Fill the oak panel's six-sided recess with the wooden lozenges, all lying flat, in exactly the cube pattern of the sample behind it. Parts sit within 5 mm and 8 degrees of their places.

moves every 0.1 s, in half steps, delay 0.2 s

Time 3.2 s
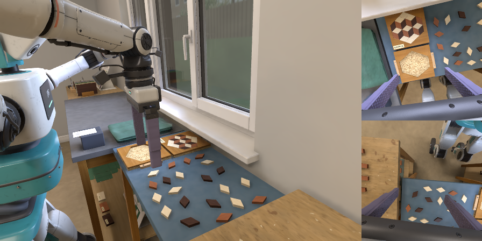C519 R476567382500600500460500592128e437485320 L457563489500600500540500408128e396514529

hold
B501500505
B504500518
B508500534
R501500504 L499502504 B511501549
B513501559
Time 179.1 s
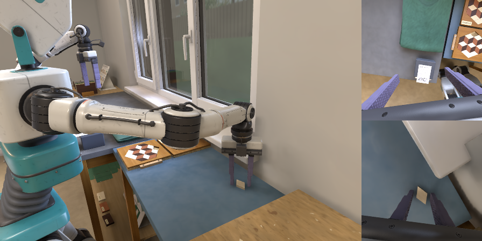C519 R546624427500600500597500477047e498546370 L382550550500600500570500428128e314513541

R500500500500500500460
R500500500500500500460
R500500500500500500490
R500500500500500500490
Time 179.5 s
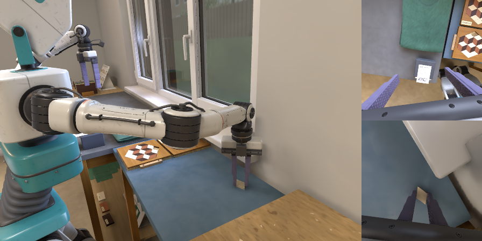C519 R546625427500600500597500477028e498546370 L382550550500600500570500428128e314513541

R500500500500500500490
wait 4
R498484503
R491466511500498500500
R474458524e503478499
R457462539500496500500
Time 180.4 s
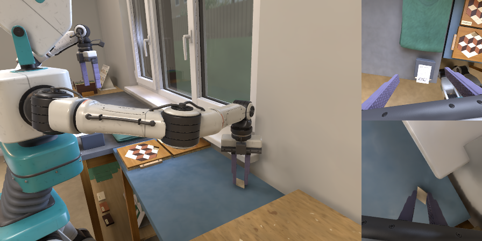C519 R545622428500600500597500477028e498545370 L382550550500600500570500428128e314513541

R440476555
R428492566499496502500
R425500571499494502500
R425502571
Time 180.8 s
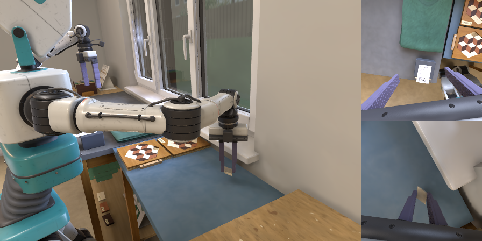C519 R534616438500600500598499480028e498542371 L382550550500600500570500428128e314514541

R424502570502496501500
R424500570502496501500
R426500570502496501500
R426500570500496500500
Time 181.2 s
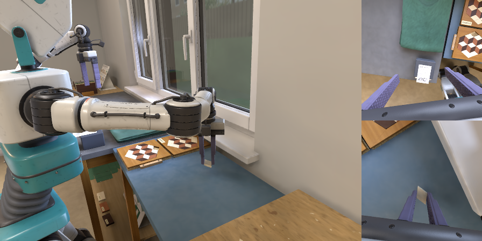C519 R517616454500600500599500483028e499543380 L382550550500600500570500428128e314514541

R425500571500496500500e495498561
R425500571502494501500
R426500570502494501500
R426500570500496500500
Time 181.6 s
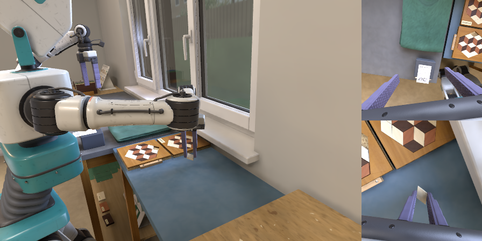C519 R501616469500600500599500486028e499544393 L382550550500600500570500428128e314513541

R425500571500496500500
R424500570502496501500
R425500569502496501500
R427500568500496500500
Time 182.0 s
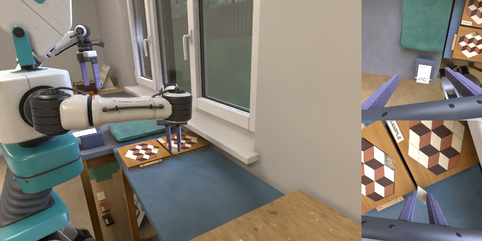C519 R484616485500600500600500490028e495544409 L382550550500600500570500428128e314513541

R432504564500496500500
R441506558502496501500
R455508543503496499500
R469508528501496498500
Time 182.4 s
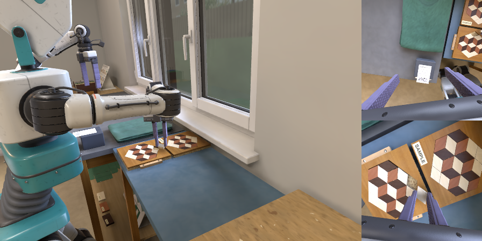C519 R468616500500600499600500493028e487545425 L382550550500600500570500428128e314513541

R483506516
R493504507
R498502503502500501500
hold
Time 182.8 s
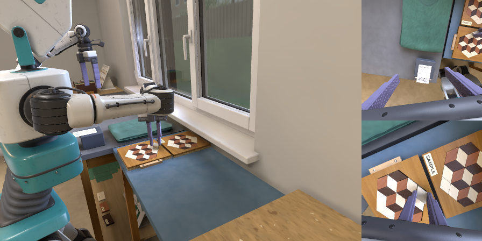C519 R462618505500600500600500495028e481546433 L382550550500600500570500428128e314513541

hold
hold
R500506500
R501514498
R500514500
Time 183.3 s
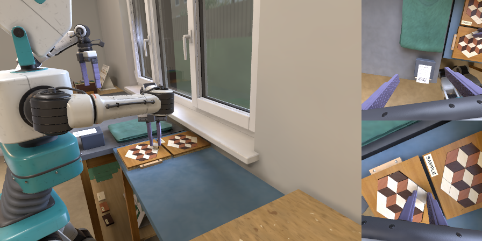C519 R462618506500600500600500495028e481546433 L382550550500600500570500428128e314514541

R500510500
R497506498
R495504497
R497504498
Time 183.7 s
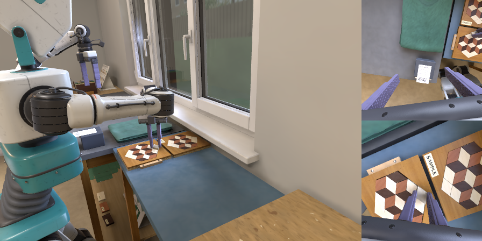C519 R462620505500600500600500495028e481548433 L382550550500600500570500428128e314514541

R501504498500500500512
hold
R500502500
hold
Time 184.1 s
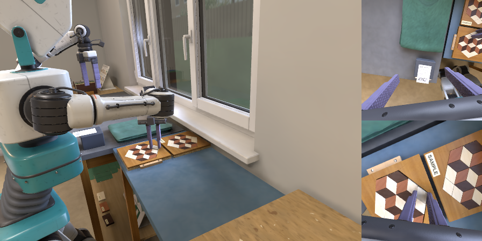C519 R462621505500600500600500495028e481548432 L382550550500600500570500428128e314514541

hold
hold
R500482496500496500500
R502464489500492500500
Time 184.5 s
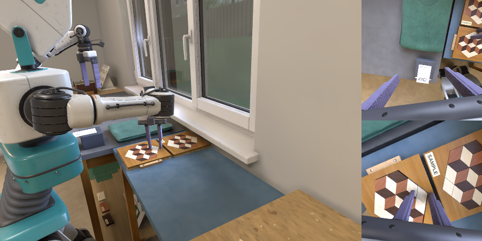C519 R462622505500600500600500495040e481548432 L382550550500600500570500428128e314514541

R505458470500486500500
R508460449500480500500
R514460428500478500500
R515458415497478501500
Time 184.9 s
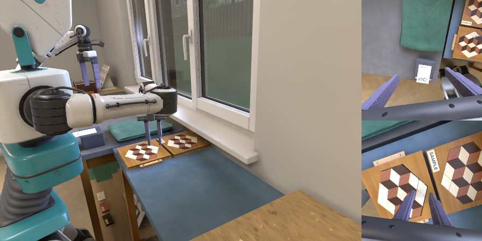C519 R462614500500600501600500504040e484545429 L382550550500600500570500428128e314514541

R514460410497476501500
R514460410499476502500
R514460410497478501500
R515460408497478501500
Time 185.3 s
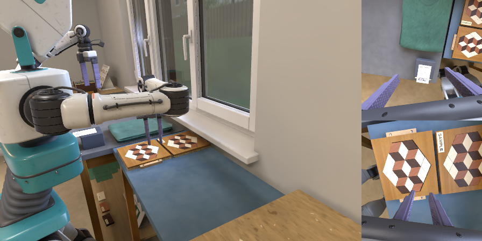C519 R465605482500600501598499521040e493541414 L382550550500600500570500428128e314514541

R515460408497476501500
R514462410497476501500
R514464417497476501500
R512470423497478501500e501482426
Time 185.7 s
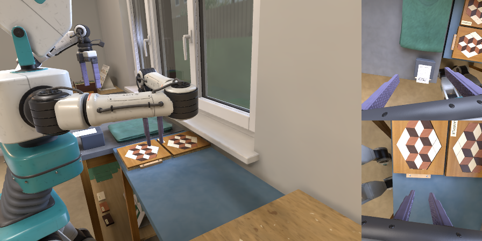C519 R469596461501600501592499538040e499537395 L382550550500600500570500428128e314514541

R511482441499482502500
R507494462499488502500
R502502482497494501500
R500502496
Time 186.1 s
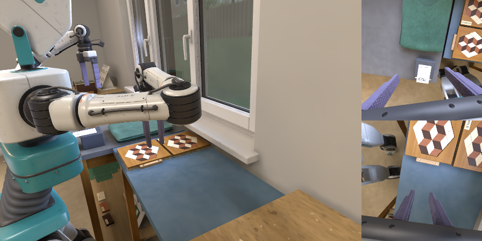C519 R471591447500600501585499552040e499534378 L382550550500600500570500428128e314513541

hold
hold
hold
hold
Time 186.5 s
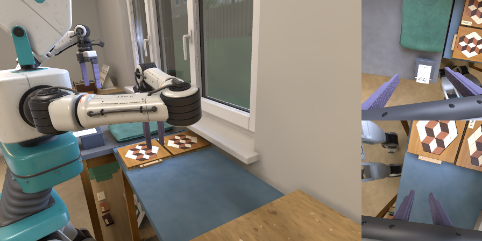C519 R471591445500600500585500553040e499534376 L382550550500600500570500428128e314513541

hold
hold
hold
hold
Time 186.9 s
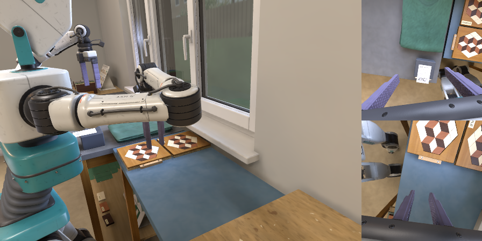C519 R471591445500600500585500553040e499534376 L382550550500600500570500428128e314513541

hold
hold
hold
hold
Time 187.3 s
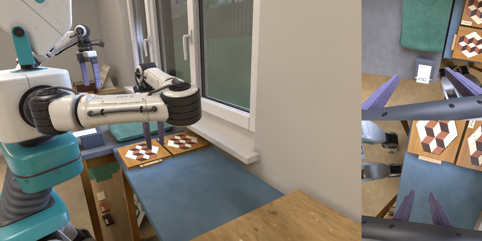C519 R471591445500600500585500553040e499534376 L382550550500600500570500428128e314513541

done
